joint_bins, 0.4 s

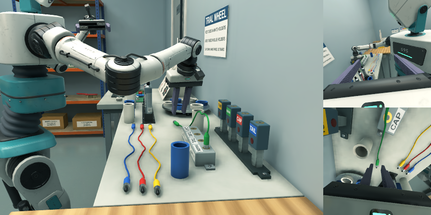R joints 26 69 -13 95 -91 92 127, 447 -415 69, 15 33 -93, -91 42 0, 30. L joints 62 30 -23 100 -47 90 -40, 350 46 395, -41 -88 -22, -90 43 -5, 128. Torso joints 389. Camera -242 -1059 306, 66 71 -23, 73 -68 0

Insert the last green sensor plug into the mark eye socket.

128 124 125 125 125 126 127 60 128 128 128 127 128 128 128 255 128
